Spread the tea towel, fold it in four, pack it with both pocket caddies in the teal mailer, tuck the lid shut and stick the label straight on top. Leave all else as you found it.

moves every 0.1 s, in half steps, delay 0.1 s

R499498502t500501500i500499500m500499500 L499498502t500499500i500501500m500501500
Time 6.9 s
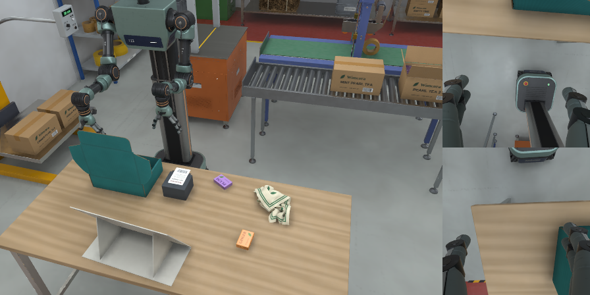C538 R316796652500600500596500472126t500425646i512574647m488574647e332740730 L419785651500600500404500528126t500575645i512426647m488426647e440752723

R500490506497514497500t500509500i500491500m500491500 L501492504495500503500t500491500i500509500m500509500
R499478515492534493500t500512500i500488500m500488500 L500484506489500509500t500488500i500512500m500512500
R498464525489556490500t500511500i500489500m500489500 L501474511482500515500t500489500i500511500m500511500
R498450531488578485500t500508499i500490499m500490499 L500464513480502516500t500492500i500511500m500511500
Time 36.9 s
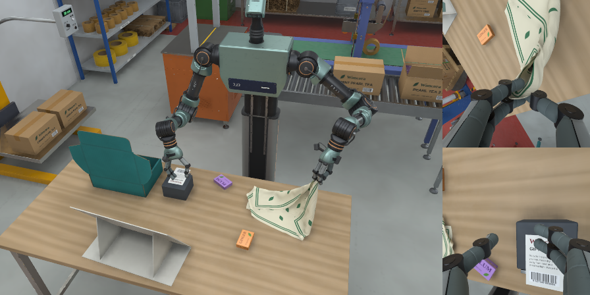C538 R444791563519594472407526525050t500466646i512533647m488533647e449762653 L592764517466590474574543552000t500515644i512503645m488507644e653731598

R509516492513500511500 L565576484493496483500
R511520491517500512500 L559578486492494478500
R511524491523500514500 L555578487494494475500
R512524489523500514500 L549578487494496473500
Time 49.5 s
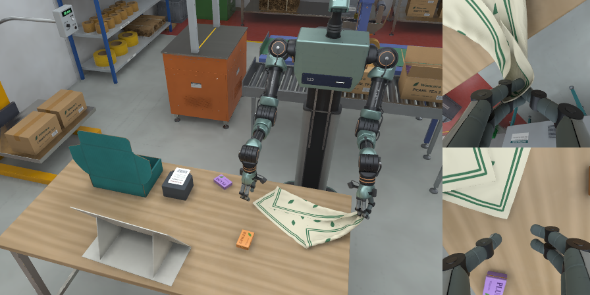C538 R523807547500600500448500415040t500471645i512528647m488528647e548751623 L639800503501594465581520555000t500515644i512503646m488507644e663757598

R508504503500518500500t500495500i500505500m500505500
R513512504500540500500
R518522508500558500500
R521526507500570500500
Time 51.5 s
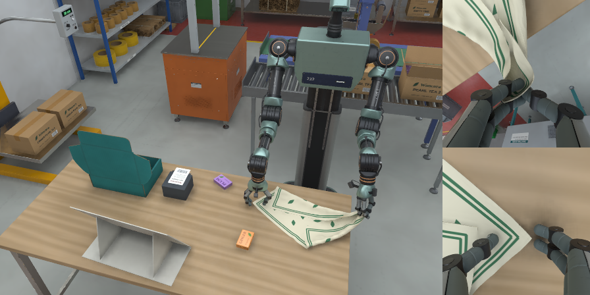C538 R533824549500600500401500514049t500467645i512533646m488533646e554753624 L640799503501594465581520555000t500515644i512503646m488507644e663757598

Rt500503501i500497501m500497501
R503522503t500504501i500496501m500496501
R503522503t500505500i500495500
R508522503i500495500m500495500
Rt500500501i500495500
R509522505t500499500i500495500
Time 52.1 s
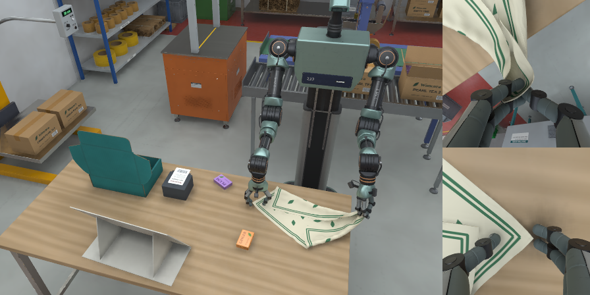C538 R534824548500600500401500514045t500470645i512530647m488532647e555753624 L640799503501594465581520555000t500515644i512503646m488507644e663757598

R511522506i500495500m500499500
R511522504i500495500m500500501
R513522504t500498501m500500501
R515522505m500500501
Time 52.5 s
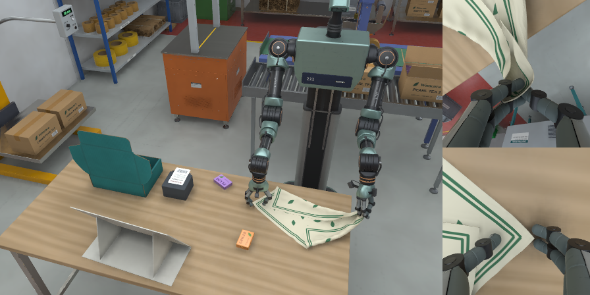C538 R534824548499600499401499514043t500471644i512529647m488533647e555753624 L640799503501594465581520555000t500515644i512503646m488507644e663757598

R515522505i500495500m500499500
R515522505i500495500m500499500
R515522505i500495500m500499500
R515522505m500499500
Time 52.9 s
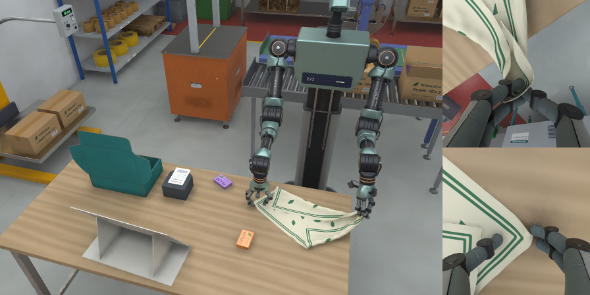C538 R535824548498600499401499514042t500473644i512527647m488536646e556753624 L640799503501594465581520555000t500515644i512503646m488507644e663757598

R515522505m500499500
R517522506m500499500
R517522506m500499500
R517520506t500498501i500499500m500499500
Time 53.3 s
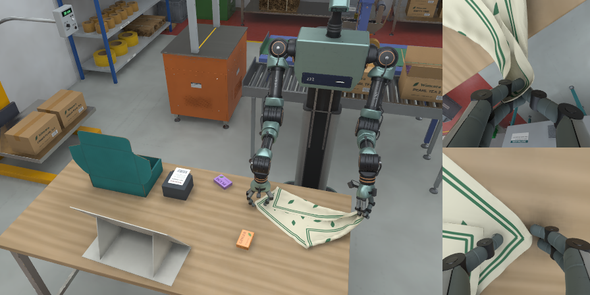C538 R536824547498600499401499514043t500473644i512527647m488538646e557753624 L640799503501594465581520555000t500515644i512503646m488507644e663757598

R517520506t500502500i500496499m500496500
Rt500507499i500492498m500492499
Rt500508499i500489498m500489499
Rt500507499m500487499
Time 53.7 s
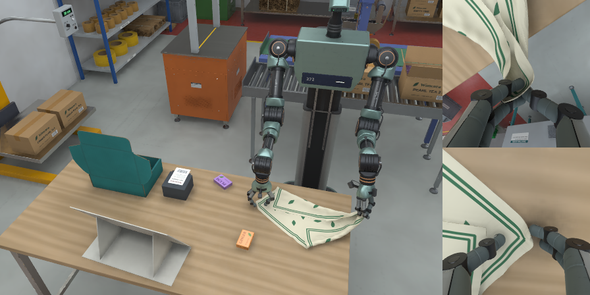C538 R537824547499600499401499514037t500477643i512523645m488540646e558753624 L640799503501594465581520555000t500515644i512503646m488507644e663757598

Rt500506499i500494499m500487499
R506518508t500504500i500495500m500486500
Rt500504500m500486500
Ri500497500m500486500
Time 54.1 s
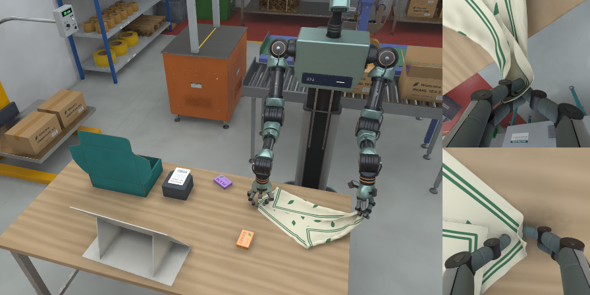C538 R537824547498600500401498514024t500485642i512515645m488537645e558753624 L640799503501594465581520555000t500515644i512503646m488507644e663757598

R508514507t500503500i500497500m500486500
R510498508t500503500i500497500m500485500
R508478507i500497499
R503456503t500504499i500496499m500490499
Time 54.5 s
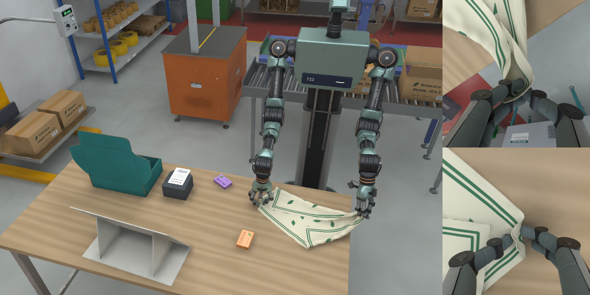C538 R538824548499600501401499514014t500488642i512513645m488526645e558754624 L640800503501594465581520555000t500515644i512503646m488507644e663757598

R501444504t500505499i500495499m500494499
R503448505m500495499
R501460503t500504500i500496500m500496500
R500476500t500496504i500501503m500500502
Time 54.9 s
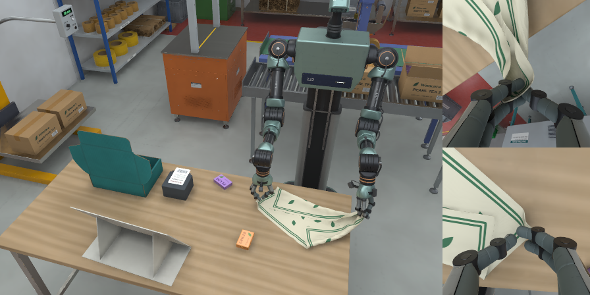C538 R538813548500600500401500514004t500493641i512508644m488518644e559755626 L640799503501594465581520555000t500515644i512503646m488507644e663757598

Rt500496504m500500502
Rt500498503i500500502m500499502
Rt500502502i500497501m500497501
Rt500504500i500496500m500496500
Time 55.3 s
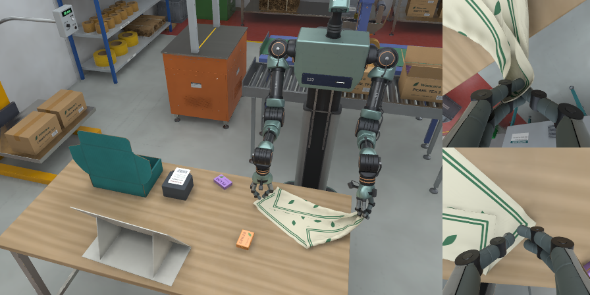C538 R538812548500600500401500514005t500490645i512508647m488517647e559755625 L640799503501594465581520555000t500515644i512503646m488507644e663757598

Rt500504500i500496500m500495500
Rt500494500i500507500m500498500
Rt500484500i500516500m500508500
Rt500476500i500523500m500517500
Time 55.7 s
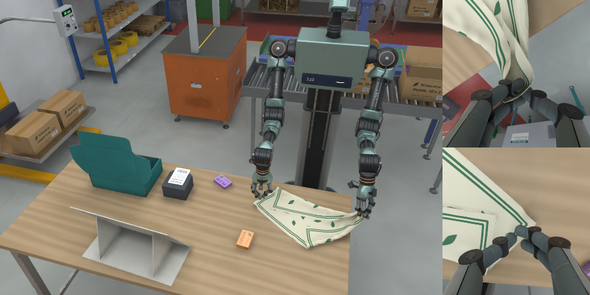C538 R538812548500600500401500514009t500487646i512511647m488515647e559755625 L640800503501594465581520555000t500515644i512503646m488507644e663757598

Rt500479500i500522500m500518500
hold
hold
hold
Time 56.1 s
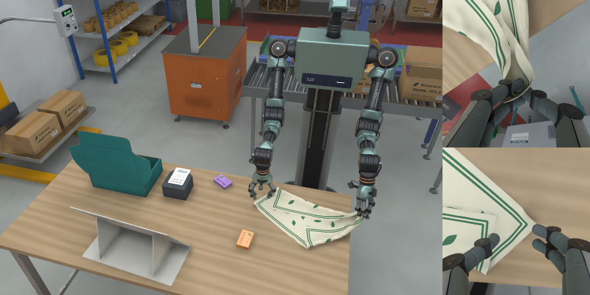C538 R538812548500600500401500514047t500467646i512531647m488531647e559755625 L640800503501594465581520555000t500515644i512503646m488507644e663757598

Ri500501500
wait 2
R499498502
R486506504
R475516504
R480520504
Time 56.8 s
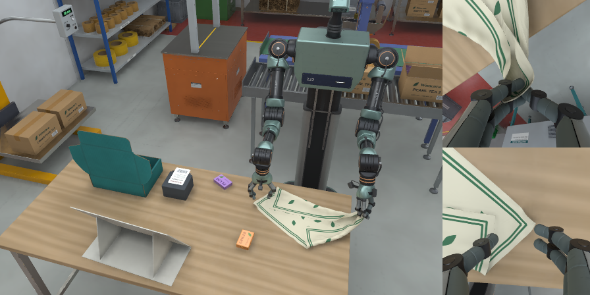C538 R537812548500600500401500514050t500466646i512533647m488533647e558754625 L640800503501594465581520555000t500515644i512503646m488507644e663757598

R489522502
R497522503
R501522504
R501522503
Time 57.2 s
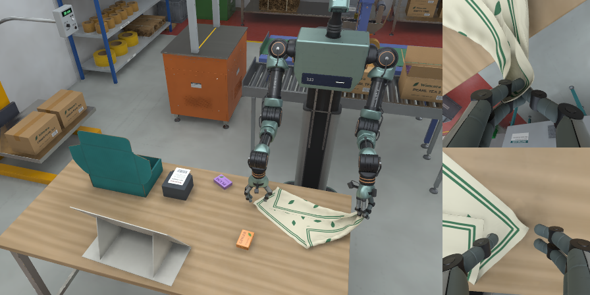C538 R534817548500600500401500514050t500466646i512533647m488533647e555754625 L639800503501594465581520555000t500515644i512503646m488507644e663757598

R501524503
R499522502
R499520502
hold
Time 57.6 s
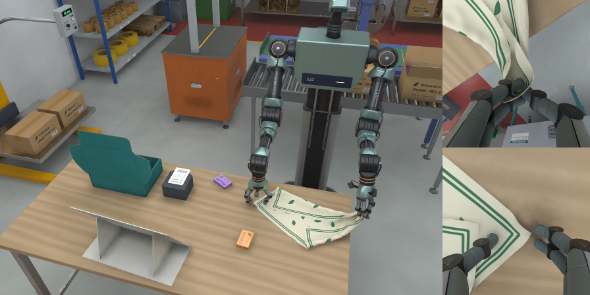C538 R534823548500600500401500514050t500466646i512533647m488533647e555753624 L640800503501594465581520555000t500515644i512503646m488507644e663757598

R501504503
hold
hold
R503504503t500505500i500495500m500495500
R506504502
